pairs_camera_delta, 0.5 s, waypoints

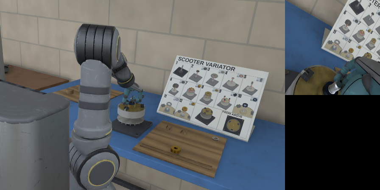R -43 39 977, -17 89 42, 83 -10 56, 20, tips 14 16 91, 14 62 91, 5 36 60. Base. Camera 456, 9 -94 -32

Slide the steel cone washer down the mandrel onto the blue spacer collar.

position x=+86 y=+8 z=-12 rotation rx=+2.0 ry=-10.5 rz=-3.3 grip=-1 thumb thumb_x=+0 thumb_y=+0 thumb_z=+0 index index_x=+0 index_y=+1 index_z=+0 middle middle_x=+0 middle_y=+0 middle_z=+2 | base forward=+0 left=+0 turn_left=+0.0
